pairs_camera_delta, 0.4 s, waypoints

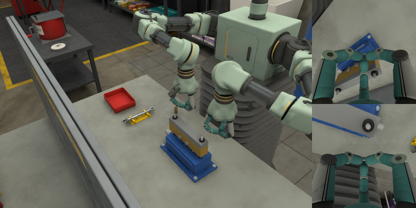R 118 13 978, 7 79 60, -37 -54 76, 8, tips 0 -12 132, 11 6 132, -10 6 132. L 222 102 859, 7 79 61, 44 53 -73, 8, tips 0 13 132, 10 -6 132, -10 -5 132. Base. Camera 777, -7 -79 -60

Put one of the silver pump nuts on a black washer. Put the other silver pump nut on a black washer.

R: position x=-25 y=-6 z=-35 rotation rx=-3.9 ry=-46.8 rz=-35.6 grip=-8 thumb thumb_x=+0 thumb_y=+2 thumb_z=-2 index index_x=-3 index_y=-2 index_z=-3 middle middle_x=+4 middle_y=-2 middle_z=-3 | L: position x=-42 y=-14 z=-30 rotation rx=-0.1 ry=-1.2 rz=-0.9 grip=-8 thumb thumb_x=+0 thumb_y=-2 thumb_z=-2 index index_x=-4 index_y=+2 index_z=-3 middle middle_x=+4 middle_y=+2 middle_z=-2 | base forward=+0 left=+0 turn_left=+0.0
